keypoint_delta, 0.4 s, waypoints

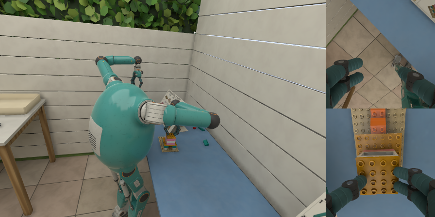R 127 693 1055, -1 100 -2, 98 1 19, 37, tips 0 -28 145, 12 26 146, -12 26 145. L -200 497 1503, 0 100 -1, 83 0 -55, 50, tips 0 34 145, 12 -33 146, -12 -33 146. Base. Camera 827, 4 42 90, 100 -9 0

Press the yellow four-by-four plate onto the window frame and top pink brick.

R493515498526501506497497500t500516496i500490498m500488498 L501499501503500497496500502t500500500i500500500m500500500 B500500500
